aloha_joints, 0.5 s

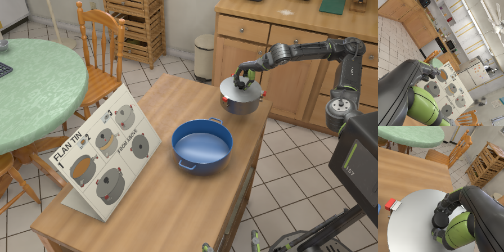R joints 71 133 -62 127 76 -65 74, 245 -576 185, 24 4 -97, 41 -91 6, 20, tips 14 30 123, 24 66 125, 6 63 124, -10 42 56, -22 41 51. L joints 53 34 -22 88 99 -47 58, 595 117 312, -3 -100 9, -100 4 6, 96, tips 15 12 123, 21 -106 124, 4 -106 125, -13 -107 122, -28 -104 102. Torso joints 370. Base. Camera 799 441 1031, -22 -69 -69, -95 30 0
[0.922, 0.587, -0.377, 1.540, 1.725, -0.815, 1.015, 1.00, 0.015, 0.012, 0.123, 0.021, -0.106, 0.124, 0.004, -0.106, 0.125, -0.013, -0.107, 0.122, -0.028, -0.104, 0.102, 1.241, 2.323, -1.081, 2.218, 1.319, -1.137, 1.291, 0.21, 0.014, 0.030, 0.123, 0.024, 0.066, 0.125, 0.006, 0.063, 0.124, -0.010, 0.042, 0.056, -0.022, 0.041, 0.051, 0.370, 0.000, 0.000, 0.000]

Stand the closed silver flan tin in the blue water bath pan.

[0.919, 0.587, -0.376, 1.541, 1.726, -0.814, 1.013, 1.00, 0.015, 0.012, 0.123, 0.021, -0.106, 0.124, 0.004, -0.106, 0.125, -0.013, -0.107, 0.122, -0.028, -0.104, 0.102, 1.123, 2.057, -0.821, 2.254, 1.307, -1.319, 1.428, 0.05, 0.018, 0.054, 0.115, 0.021, 0.052, 0.121, 0.006, 0.055, 0.121, -0.010, 0.042, 0.056, -0.021, 0.042, 0.051, 0.371, 0.000, 0.000, 0.000]
